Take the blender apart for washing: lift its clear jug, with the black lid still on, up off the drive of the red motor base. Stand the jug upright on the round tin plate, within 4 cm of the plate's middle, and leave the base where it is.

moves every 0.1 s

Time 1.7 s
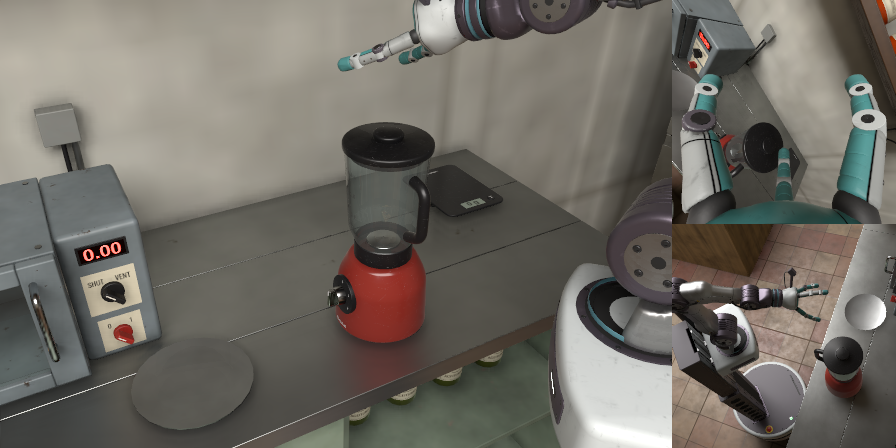C533 R512552438427532560551468580119t500431623i559534623m441534623e596515369

R500500502t500501500i499500500m501500500
R501504503500500496500t500512500i490494500m510494500
R504511504500499489500
R507518506501498484500t500511499i491495499m509495499
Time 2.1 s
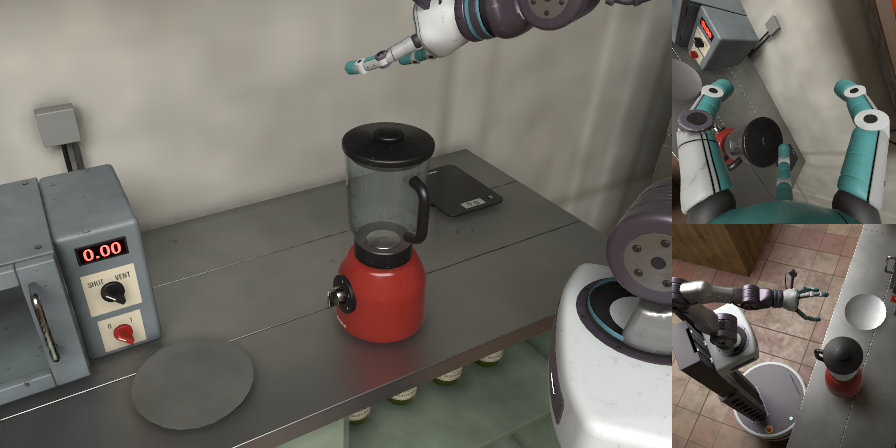C533 R512554438428536560549465580105t500441624i551530624m449530624e595515369

R509523507504497483500t500507499i491495499m509495499
R510525508505497484500t500506500i490494500m510494500
R511525508504496483500t500505500i489494500m511494500
R511524507502496482500t500505500i489494500m511494500
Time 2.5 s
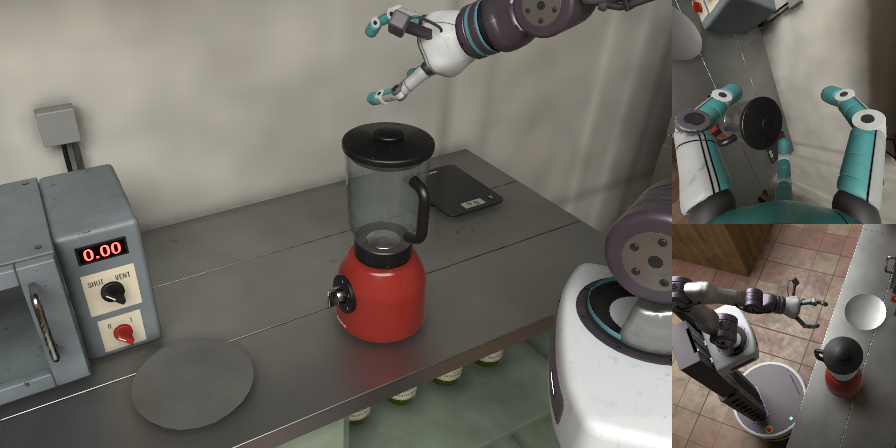C533 R517563440436549559535451580083t500449623i541523623m459523623e593515371

R511525507501495481500t500506500i490494500m510494500
R511525508501495481500t500508500i496497500m504497500
R511525508501494481500t500509500i496498500m504498500
R512525507500493482500t500509500i497498500m503498500
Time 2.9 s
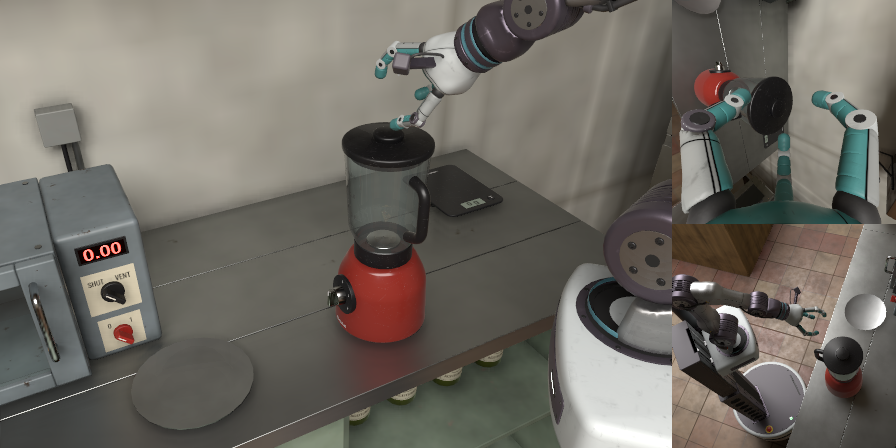C533 R522575442447565554512442581064t500459623i532519623m468519623e589514374

R512525507499493482500t500500501i499499500m501499500
R512525507499492482500t500507499i489494498m511494498
R512526507498492483500t500504500i499500500m501500500
R512526507497491483500t500509498i491495498m509495498
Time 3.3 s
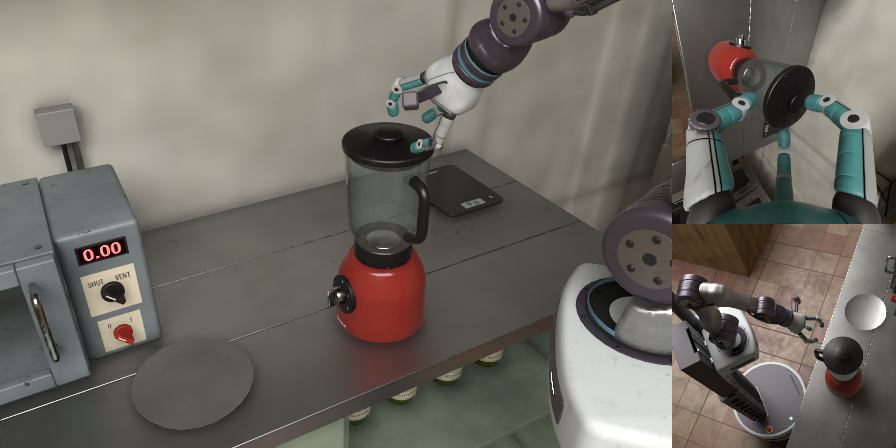C533 R527586444459578547489444582051t500465623i527515623m473515623e584514378

R512526507497491484500t500501500i504502501m496502501
R511525506497490485500
R511524505496490486500
R510520505496491488500
